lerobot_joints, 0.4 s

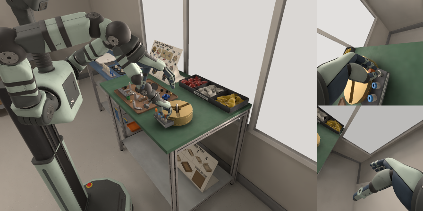R joints 168 24 26 92 45 -36 -29, 526 -251 457, 0 0 -100, 100 0 0, 81, tips 13 -10 103, 18 89 104, 3 89 105, -11 90 102. L joints 124 -8 22 98 21 11 9, 563 62 95, 0 0 -100, -100 4 0, 4, tips 13 -30 104, 20 -45 105, 4 -47 105, -8 -36 47. Torso joints 797. Base. Camera 515 -851 762, 1 84 -54, 100 -6 -7
{"right_j1.pos": 168.3, "right_j2.pos": 24.1, "right_j3.pos": 26.0, "right_j4.pos": 91.9, "right_j5.pos": 44.7, "right_j6.pos": -35.6, "right_j7.pos": -29.1, "right_grip.pos": 100, "right_thumb_x.pos": 12.5, "right_thumb_y.pos": -10.3, "right_thumb_z.pos": 103.3, "right_index_x.pos": 17.8, "right_index_y.pos": 89.0, "right_index_z.pos": 104.3, "right_middle_x.pos": 3.3, "right_middle_y.pos": 89.5, "right_middle_z.pos": 105.3, "right_ring_x.pos": -10.5, "right_ring_y.pos": 89.9, "right_ring_z.pos": 102.2, "left_j1.pos": 123.6, "left_j2.pos": -8.1, "left_j3.pos": 21.8, "left_j4.pos": 97.6, "left_j5.pos": 21.1, "left_j6.pos": 10.6, "left_j7.pos": 8.8, "left_grip.pos": 4, "left_thumb_x.pos": 12.5, "left_thumb_y.pos": -29.8, "left_thumb_z.pos": 104.1, "left_index_x.pos": 20.1, "left_index_y.pos": -44.7, "left_index_z.pos": 104.8, "left_middle_x.pos": 4.4, "left_middle_y.pos": -47.3, "left_middle_z.pos": 104.9, "left_ring_x.pos": -8.4, "left_ring_y.pos": -36.0, "left_ring_z.pos": 46.5, "t1.pos": 797.1, "forward.pos": 0.0, "left.pos": 0.0, "turn_left.pos": 0.0}

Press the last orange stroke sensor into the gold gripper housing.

{"right_j1.pos": 168.3, "right_j2.pos": 24.1, "right_j3.pos": 26.0, "right_j4.pos": 92.0, "right_j5.pos": 44.7, "right_j6.pos": -35.6, "right_j7.pos": -29.1, "right_grip.pos": 100, "right_thumb_x.pos": 12.5, "right_thumb_y.pos": -10.2, "right_thumb_z.pos": 103.3, "right_index_x.pos": 17.8, "right_index_y.pos": 89.0, "right_index_z.pos": 104.3, "right_middle_x.pos": 3.3, "right_middle_y.pos": 89.5, "right_middle_z.pos": 105.3, "right_ring_x.pos": -10.6, "right_ring_y.pos": 89.9, "right_ring_z.pos": 102.2, "left_j1.pos": 124.1, "left_j2.pos": -7.9, "left_j3.pos": 21.9, "left_j4.pos": 98.1, "left_j5.pos": 21.1, "left_j6.pos": 10.6, "left_j7.pos": 8.8, "left_grip.pos": 0, "left_thumb_x.pos": 13.1, "left_thumb_y.pos": -41.9, "left_thumb_z.pos": 100.1, "left_index_x.pos": 18.0, "left_index_y.pos": -39.6, "left_index_z.pos": 103.3, "left_middle_x.pos": 4.4, "left_middle_y.pos": -39.3, "left_middle_z.pos": 101.2, "left_ring_x.pos": -8.4, "left_ring_y.pos": -36.1, "left_ring_z.pos": 46.4, "t1.pos": 797.2, "forward.pos": -0.2, "left.pos": -0.1, "turn_left.pos": 0.0}
